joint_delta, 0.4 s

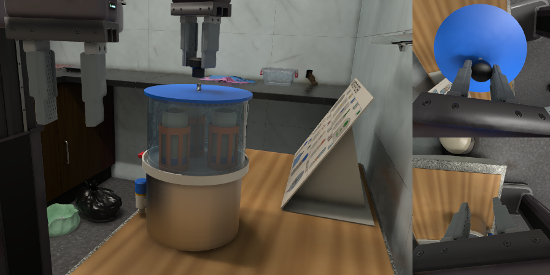R joints 31 27 36 90 0 26 -135, 390 -388 293, 0 0 -100, -97 -25 0, 41. L joints -37 32 38 63 0 47 104, 434 -95 336, 0 0 -100, -92 40 0, 35. Torso joints 929. Base. Camera 636 -704 375, -28 92 -27, 95 30 4

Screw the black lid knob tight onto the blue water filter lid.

L501519505492500483499497 B500500500
